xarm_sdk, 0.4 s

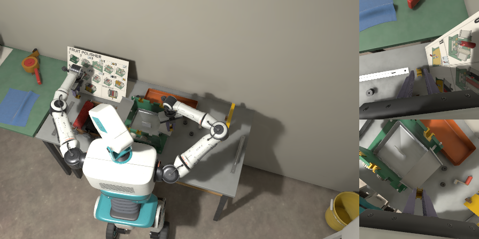R 386 -182 169, 0 -1 -100, 45 -89 0, 18. L 618 488 63, 5 25 -97, 98 -19 0, 31. Base. Camera -559 -346 1832, 52 6 -85, 15 -99 2
right.set_servo_cartesian([385.9, -182.0, 169.4, 179.8, 0.2, 26.5])
right.set_gripper_position(122)
left.set_servo_cartesian([618.2, 488.4, 62.7, -179.8, -15.0, 78.9])
left.set_gripper_position(209)
base.move(0.0, 0.0, 0.0)

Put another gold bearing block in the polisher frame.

right.set_servo_cartesian([375.4, -143.7, 179.0, 180.0, 0.2, 43.9])
right.set_gripper_position(3)
left.set_servo_cartesian([618.2, 488.4, 62.8, -179.8, -15.0, 78.9])
base.move(-0.1, 0.0, 0.0)
